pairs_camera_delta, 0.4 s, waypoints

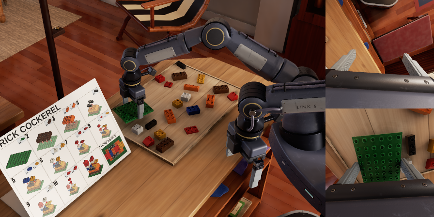R -115 -1 1612, -1 77 64, 59 53 -62, 95. L 208 154 1100, -1 77 64, 38 59 -71, 110. Base. Camera 1084, 1 -77 -64

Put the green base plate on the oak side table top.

R: position x=+139 y=+44 z=-62 rotation rx=-0.2 ry=-5.5 rz=-5.0 grip=-10 | L: position x=+0 y=+0 z=+0 rotation rx=+0.0 ry=-0.1 rz=+0.1 | base forward=+0 left=+0 turn_left=+0.0
